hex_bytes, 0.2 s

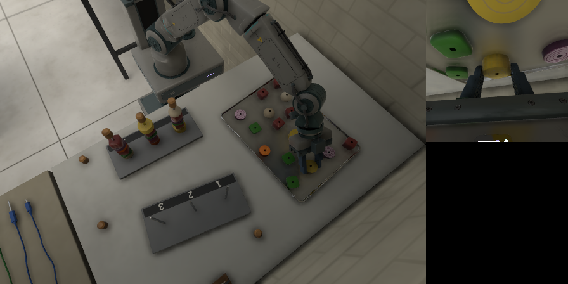R 294 687 215, 22 80 -56, 93 0 37, 42. Base. Camera 712, -1 92 40, 100 1 0

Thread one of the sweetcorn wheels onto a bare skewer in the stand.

7EC8027E7800800800A40800800800
